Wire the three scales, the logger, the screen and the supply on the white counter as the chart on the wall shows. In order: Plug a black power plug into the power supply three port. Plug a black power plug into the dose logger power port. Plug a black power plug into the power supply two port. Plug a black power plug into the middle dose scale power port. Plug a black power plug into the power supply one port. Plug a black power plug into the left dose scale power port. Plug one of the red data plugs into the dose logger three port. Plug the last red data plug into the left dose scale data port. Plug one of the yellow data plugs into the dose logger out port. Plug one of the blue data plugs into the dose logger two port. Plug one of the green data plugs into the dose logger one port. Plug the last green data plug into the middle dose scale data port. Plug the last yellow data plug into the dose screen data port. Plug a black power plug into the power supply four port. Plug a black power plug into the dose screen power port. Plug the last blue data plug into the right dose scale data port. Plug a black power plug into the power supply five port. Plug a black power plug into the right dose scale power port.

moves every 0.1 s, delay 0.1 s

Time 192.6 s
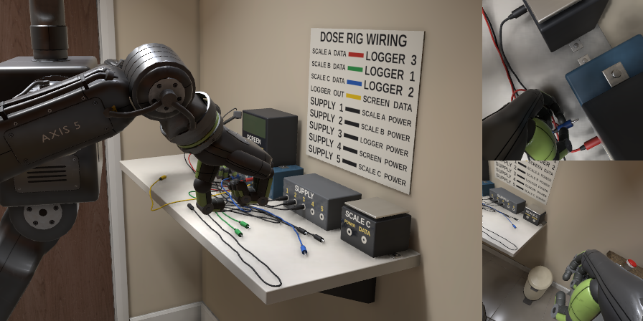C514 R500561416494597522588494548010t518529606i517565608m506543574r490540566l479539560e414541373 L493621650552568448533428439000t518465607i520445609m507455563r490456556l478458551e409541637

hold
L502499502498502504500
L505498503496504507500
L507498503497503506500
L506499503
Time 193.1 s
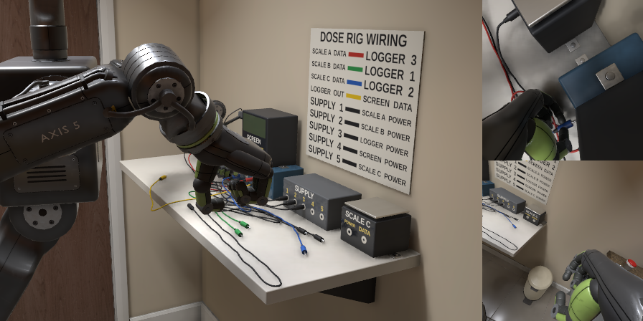C514 R499561416494597522588494548010t518529606i517565608m506543574r490540566l479539560e414541373 L494620651546569444535428440000t518465607i520445609m507455563r490456556l478458551e413541637

L505499503
L505499503
L506498503499498502500
L508498503498495504500
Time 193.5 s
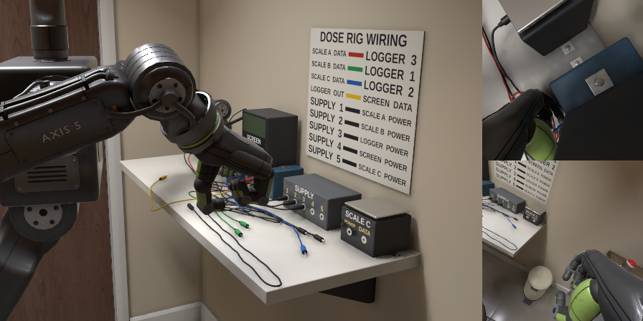C514 R499561416494597522588494548010t518529606i517565608m506543574r490540566l479539560e414541373 L496621652545569444536428441000t517465607i520445609m507455563r490456556l478458551e417542636

L509498503498494505500t502485492i502515490
L510498503498494505500t502482489i502517487
L511497504498494504500t504480487i504520485
L511497504498495503500t505478486i505522483
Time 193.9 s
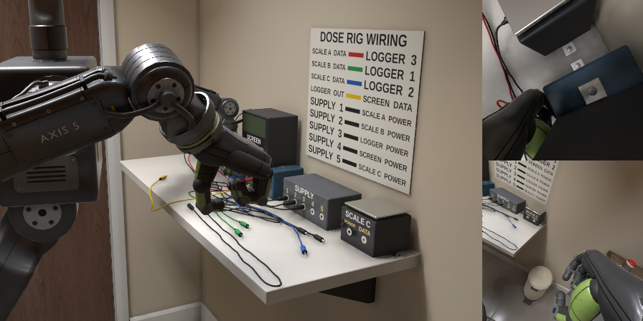C514 R499561416495597522588494548010t518529606i517565608m506543574r490540566l479539560e414541373 L499620653544571445547429447000t515464607i519444610m507455563r490456556l478458551e424542635

L510498504498497502500t507476483i506524480
L508498503500499500500t508474481i507526477
L505498502502503496500
L502499502502506494500
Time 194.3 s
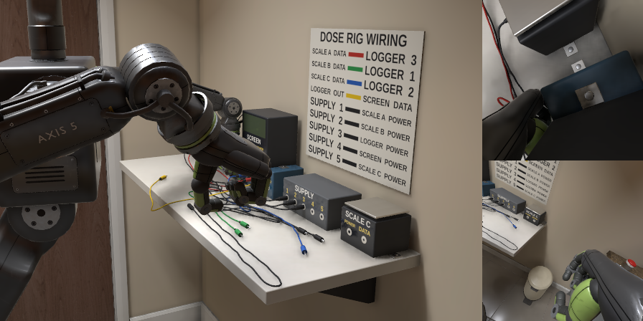C514 R499561416495597522588494548010t518529606i517565608m506543574r490540566l479539560e414541373 L500620654545571446549430449000t514464606i518444610m507455563r490456556l478458551e428543633

L502499501502505496500
hold
hold
L501499500t505480487i505521484
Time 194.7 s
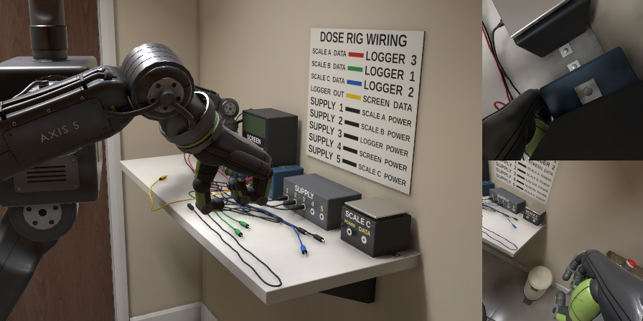C514 R499561416494597522588494548010t518529606i517565608m506543574r490540566l479539560e414541373 L500620654545570445543429444000t514464606i518444610m507455563r490456556l478458551e424542635

L499499499t502493496i502508495
L498499499t500501500i500499500
Lt499503500i499497500
Lt499505500i499495500
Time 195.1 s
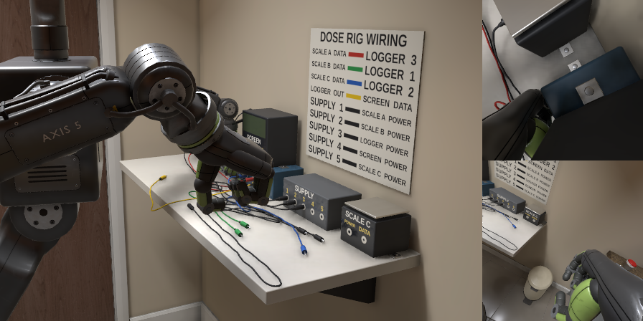C514 R500561416494597522588494548010t518529606i517565608m506543574r490540566l479539560e414541373 L499620654545570445543429444000t515465607i519443610m507455563r490456556l478458551e423542635

L498497498t501510500i499490498m500501505r500502504l500502504
L488488494t502506501m500502507r500503506l500501503
L477480488500501500500t503502500i500496499m500502508r500502507l501502506
L466477478503505498500m499500506r500501505l501501503
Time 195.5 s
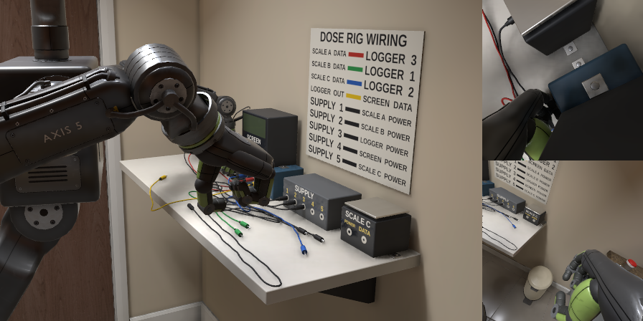C514 R500561416494597522588494548010t518529606i517565608m506543574r490540566l479539560e414541373 L496617652545570445543429444012t516473607i517434608m507457568r490459560l478460554e420541636

L460479467506511496500t501498499m499499504r500501505l500500503
L465484454510519494500i500501500m500499503r500500502l500500502
L476490444513526493500i500501499r500500502
L486493438515531492500m500500501l501501502
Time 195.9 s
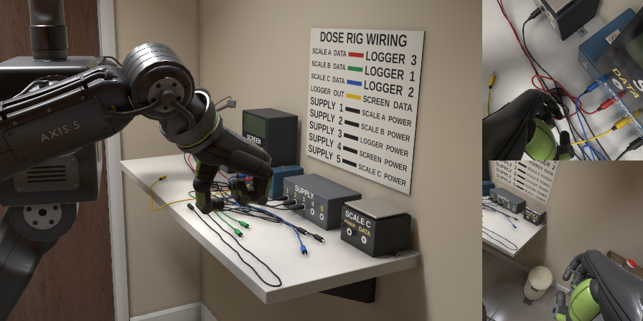C514 R499561416494597522588494548010t518529606i517565608m506543574r490540566l479539560e414541373 L481610635538574445525434429010t517471606i518435608m506456573r490460565l478460558e397539637

L493495436517534491500
L504496436518536490500
L514497437518536490500
Re500500499 L522498439519537489500e542496503
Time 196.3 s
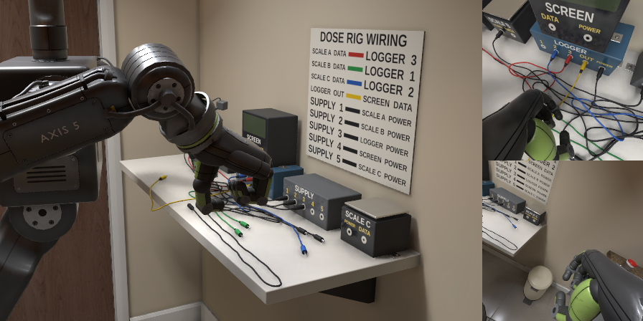C514 R499561416494597522588494548010t518529606i517565608m506543574r490540566l479539560e414541373 L480608608521585451476456413009t517470606i518435607m506456574r490460566l479461559e392540636

L528499440519537489500
L528500441518535490500
L523503438517532490500
L519506438515529491500e566503483
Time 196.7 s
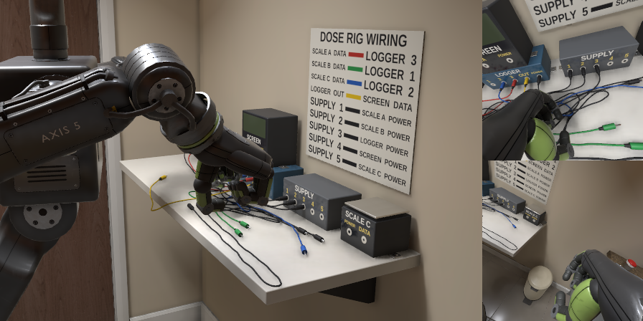C514 R500561416494597522588494548010t518529606i517565608m506543574r490540566l479539560e414541373 L491609583512594468428486432009t517470606i518435607m506456574r490460566l479461559e414539637

L515509439513525492500e566506476
L510515455509517494500e549511478
L504520472504510497500
L501514488501504499500
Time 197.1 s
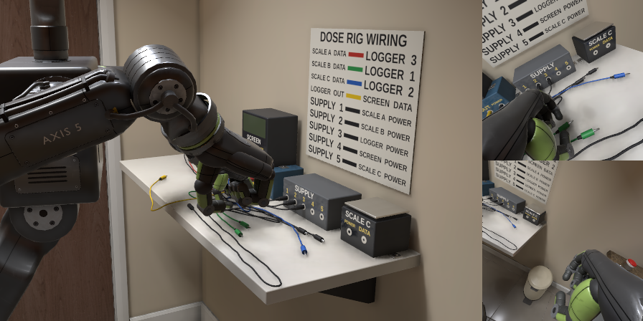C514 R500561416494597522588494548010t518529606i517565608m506543574r490540566l479539560e414542373 L497614560513597481409504458009t517470606i518435607m506456574r490460566l479461559e441542628

L500505498500501499500
hold
hold
hold
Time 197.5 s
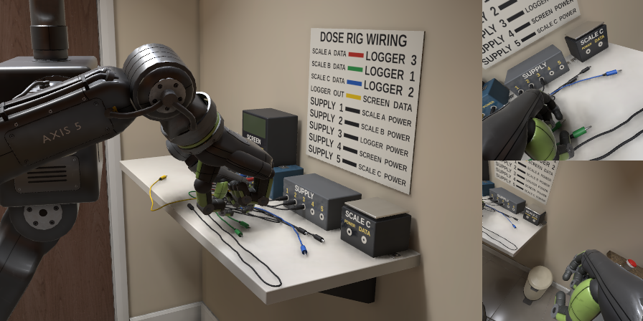C514 R500561416494597522588494548010t518529606i517565608m506543574r490540566l479539560e414541373 L497617559514597481408505460009t517470606i518435607m506456574r490460566l479461559e444545626

hold
L499499502
hold
hold
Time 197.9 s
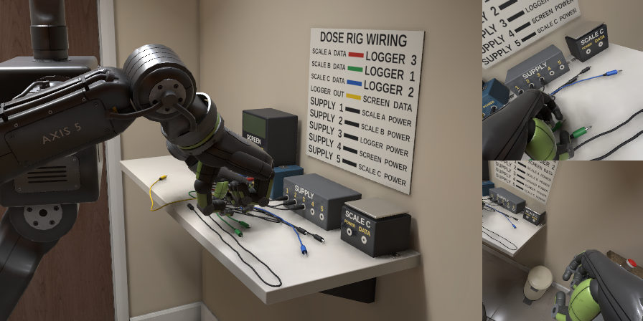C514 R500561416494597522588494548010t518529606i517565608m506543574r490540566l479539560e414541373 L497617559514597481408505460009t517470606i518435607m506456574r490460566l479461559e444545626

L499499501
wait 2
L500508496500503500500
L501518491500505500500
L501523491500505500500
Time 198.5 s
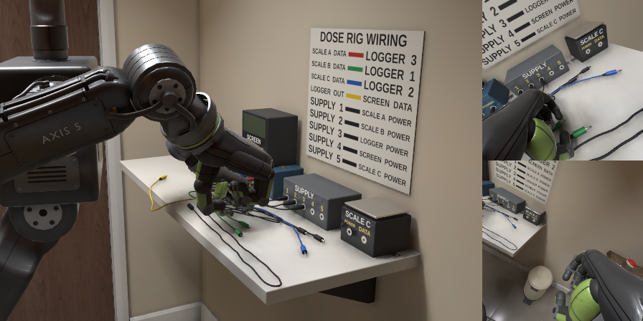C514 R500561416494597522588494548010t518529606i517565608m506543574r490540566l479539560e414541373 L497618558514597481408505462009t517470606i518435607m506456574r490460566l479461559e445546626

L501521494500504500500e507511493
L500516497e506507494
L499511500
L499505501500500500500
